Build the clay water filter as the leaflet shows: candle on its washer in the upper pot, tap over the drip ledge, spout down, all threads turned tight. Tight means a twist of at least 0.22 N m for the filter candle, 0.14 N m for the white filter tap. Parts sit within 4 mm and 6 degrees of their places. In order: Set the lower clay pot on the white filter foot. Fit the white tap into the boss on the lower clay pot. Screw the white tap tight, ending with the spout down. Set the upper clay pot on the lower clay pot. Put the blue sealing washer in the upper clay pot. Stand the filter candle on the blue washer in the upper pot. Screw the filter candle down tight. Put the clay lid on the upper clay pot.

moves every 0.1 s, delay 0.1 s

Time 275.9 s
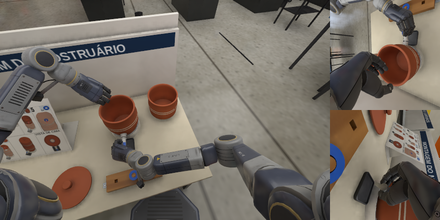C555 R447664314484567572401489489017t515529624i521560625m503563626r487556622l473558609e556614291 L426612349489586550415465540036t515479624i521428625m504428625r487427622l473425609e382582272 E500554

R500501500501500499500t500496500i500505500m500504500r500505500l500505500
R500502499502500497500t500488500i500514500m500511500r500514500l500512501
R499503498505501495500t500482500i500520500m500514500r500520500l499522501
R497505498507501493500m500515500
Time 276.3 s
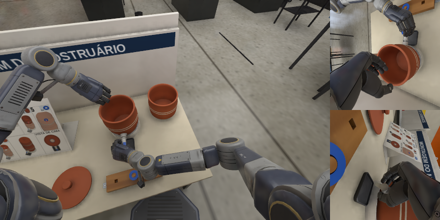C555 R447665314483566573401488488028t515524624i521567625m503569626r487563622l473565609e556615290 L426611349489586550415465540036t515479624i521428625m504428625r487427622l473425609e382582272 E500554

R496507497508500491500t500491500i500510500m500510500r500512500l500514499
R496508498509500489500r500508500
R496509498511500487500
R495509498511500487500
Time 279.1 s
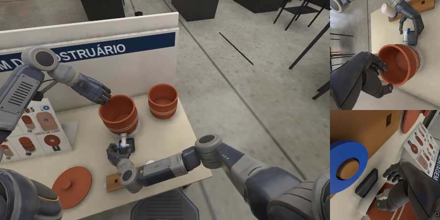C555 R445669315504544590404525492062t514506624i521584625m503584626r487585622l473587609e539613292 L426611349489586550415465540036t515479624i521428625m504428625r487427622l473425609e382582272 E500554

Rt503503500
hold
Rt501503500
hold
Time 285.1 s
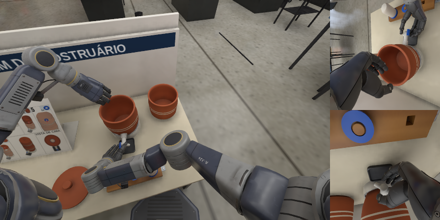C555 R447665315533524591457590492034t515521624i521571625m504571625r487571622l473573609e509600287 L426612349488586550415465540036t515479624i521428625m504428625r487427622l473425609e382582272 E500554

Rt500504500m500495500r500495500l500496500
Rt500504500i500495500m500495500r500495500l500495500
Rt499504500i500495500m500495500r500495500l500495500
Rt499504500i500495500m500495500r500495500l500495500
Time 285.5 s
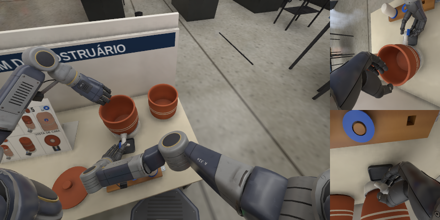C555 R447665315533524591458591492025t516525624i521565625m504565625r488565622l473569609e508600287 L426612349488586550415465540036t515479624i521428625m504428625r487427622l473425609e382582272 E500554

Rt500505500i500495500m500495500r500495500l500495500
Rt500505500i500495500m500500499r500495500l500495500
Rt501500500i500495500r500495500l500495500
Rt501506499i499497499m500496499r500495500l500494500
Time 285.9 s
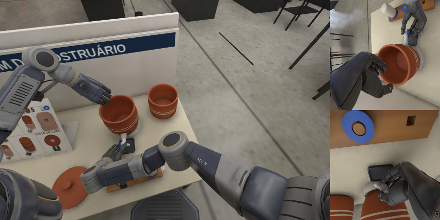C555 R447665315533524591458590491017t515529625i521560626m504562626r487559622l473562609e508600287 L426612349489586550415465540036t515479624i521428625m504428625r487427622l473425609e382582272 E500554

Rt502518494i499491496m500492498
R502499500500500501500t502524492i499489495m500491498
R502499500499500507500
R502498500497500515500i499488496m501491497r501496498l500499500
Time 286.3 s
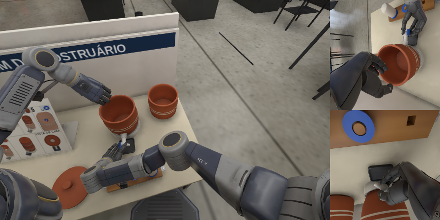C555 R447665315533524591458590491014t515531624i521559625m504561626r487555622l473557609e509600287 L426612349489586550415465540036t515479624i521428625m504428625r487427622l473425609e382582272 E500554

R503498500495499524500
R504498501494499531500t502523491m501490496
R505498501494500534500t502527490i499486495e556518512
R506498501493500536500t503529488i499484493m500489495e559520503
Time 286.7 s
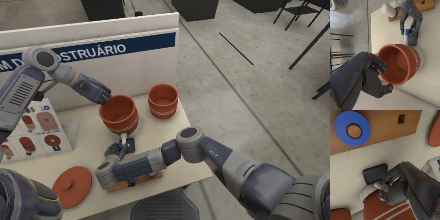C555 R447665315520540589430570485013t515531624i521558625m504561626r488555622l473556609e525605294 L426612349489586550415465540036t515479624i521428625m504428625r487427622l473425609e383582272 E500554

R505498501493500534500t503530487i499483493m500488495e557521493
R505499501494500531500r500495498e549520485
R503499500495500526500e539518480
R503498500496500521500
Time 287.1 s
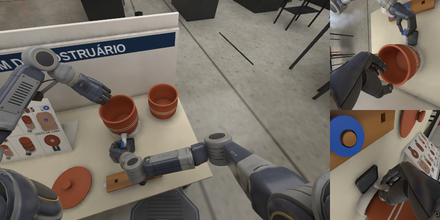C555 R448665315496554584406526479013t513532624i521558625m503562626r488557622l473556609e549614292 L426611349489586550415465540036t515479624i521428625m504428625r487427622l473425609e382582272 E500554

R502498500497500517500t506529488i500484493r501492496
R501498500497500513500
R501499500498500507500
R501499500500501503500
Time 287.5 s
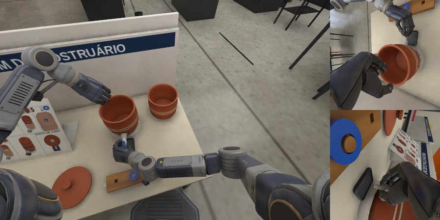C555 R448665315481556581403500478012t513532624i522557625m503562626r487558622l473556609e559620283 L426611349489586550415465540036t515479624i521428625m504428625r487427622l473425609e382582272 E500554

Rt507529488i497486494m501487494
hold
hold
R501498500499500505500
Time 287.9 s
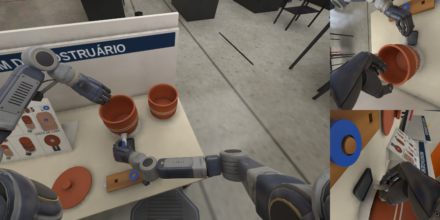C555 R448665315481556581402498478012t513532624i522557625m503562626r487559622l473556609e559620282 L426611349489586550415465540036t515479624i521428625m504428625r487427622l473425609e382582272 E500554

R502498500498500508500
R502499500499500506500
hold
Rt510529488
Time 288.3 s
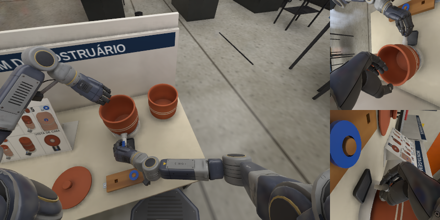C555 R448665315477556580403492478012t511532623i521557625m503562626r487560623l473556609e561622279 L426611349489586550415465540036t515479624i521428625m504428625r487427622l473425609e382582272 E500554

hold
Rt508523492i499489496m501489496r501492497
Rt503509498i500496499m501496499r501497499
Rt500499500i500501500m500501500r500501500l500501500
Rt500498500i500502500m500502500r500502500l500502500
Rt500497499i500503499m499503499r500503500l500504500
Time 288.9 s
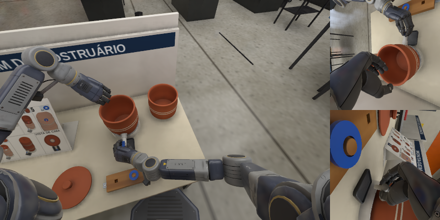C555 R448665315477555580403491478015t512530624i522558626m504564627r487561623l473556609e561622278 L426611349488586550415465540036t515479624i521428625m504428625r487427622l473425609e382582272 E500554

Rt500496500i500504500m500504500r500504500l500505500
R501499499500500501500t501490500i500513500m500509499r500512499l500515500
Rt502492501i499514500r501508499l500511500
Rt503495501i499509500m500505499r501507499l501509500
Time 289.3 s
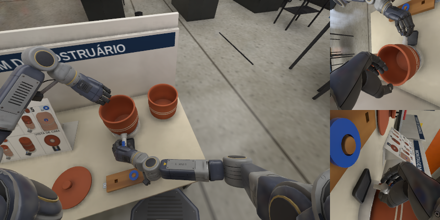C555 R448665316476555580403490478030t512524624i522567625m503570626r487569622l473566610e561622278 L426612349488586550415465540036t515479624i521428625m504428625r487427622l473425609e382582272 E500554

Ri499502500l500506500
R501499499t501498500i500501500m501502500r500503500l499507500
R501490497i500502500r500503500l499506500 L505501501500499500500
R502479494t500501500i500499500m500499500r500499500l499501500 L510502505499498499500
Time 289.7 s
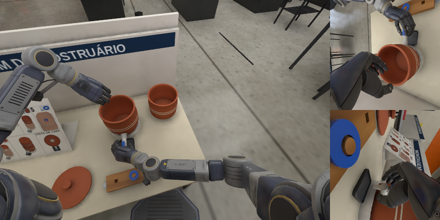C555 R448664315476555580403490478038t514520624i521573625m504574626r488574622l473575610e562623278 L426612349488586550415465540036t515479624i521428625m504428625r487427622l473425609e382582272 E500554

R504473492e505491515 L518505511498496499500
R506470493499501500500i500498500 L525508516497494498500
R517470505497502498500m500499500 L527509519497493498500
R530473518494504496500 L526509519497493498500
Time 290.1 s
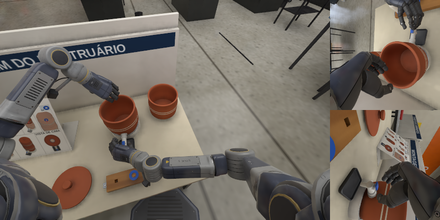C555 R450652313477556579403490479036t515521624i521572625m504573626r488573622l472575610e564619283 L434615355487588546412469535036t515479624i521428625m504428625r487427622l473425609e385582278 E500554

R540476530490506494500 L524508518496492498500
R545479537488506493500 L523508517496492497500
R546481541487506492500 L521508516497493498500e513497518
R546482543486507492500 L520508516497493498500
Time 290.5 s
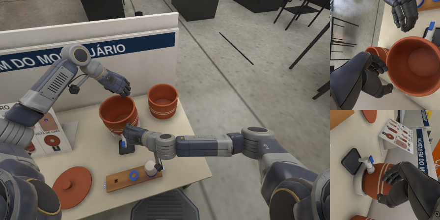C555 R468643327489569571401497488036t515521624i521572625m504572626r488573622l472575610e575606296 L444619363485591539407474526036t515479624i521428625m504428625r487427622l473425609e392583288 E500554

R544484545485507493500e524435528 L520507516497492498500
R543487546485506493500 L521508515497492498500
R540488546485506494500e512445514 L521509515497493498500
R538489547485506495500e507477503 L522510515497493498500
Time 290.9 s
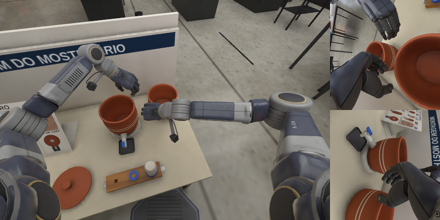C555 R488637347504583555400507497036t515521624i521572625m504572626r488573622l472575610e585578308 L453623370484593532404478516036t515479624i521428625m504428625r487427622l473425609e398582296 E500554

R537491547485504495500e502495500 L524510517497493498500
R538494548485503496500 L527511518497493498500
R536495549486502497500 L529512518497493498500
R534497548488501497500 L530513517498493499500
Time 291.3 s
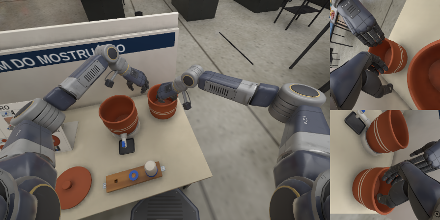C555 R505634368513593534401514501036t515521624i521572625m504572626r488573622l472575610e587571309 L464629378483595525402481506036t515479624i521428625m504428625r487427622l473425609e408582303 E500554

R528498540490500498500 L526510514499494499500
R520499530493500499500 L520507510499496499500
R512499517497500499500 L512503505
R505499506
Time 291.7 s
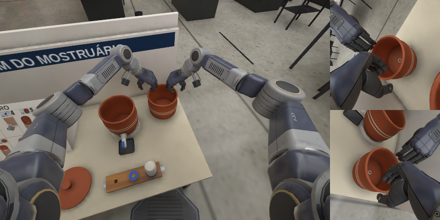C555 R515634384515597521401516499036t515521624i521572625m504572626r488573622l472575610e577572313 L474633384483596520402482499036t515479624i521428625m504428625r487427622l473425609e419582309 E500554

L500499498
hold
hold
L500500499500499500500
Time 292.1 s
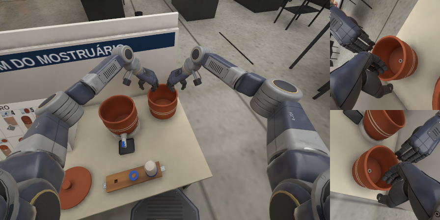C555 R516634385516596521401516499036t515521624i521572625m504572626r488573622l472575610e576572314 L475633384483596521402483499036t515479624i521428625m504428625r487427622l473425609e421582310 E500554

R500502499 L500502499
R500511498500500499500e495502501 L499511499
R500521498t500501500i500499500m500499500r500499500l500498500 L499521499t500499500r500502500l500502500
R500526499t501506499i500497499m500498499 L500527499t501494500i500503500m500501500
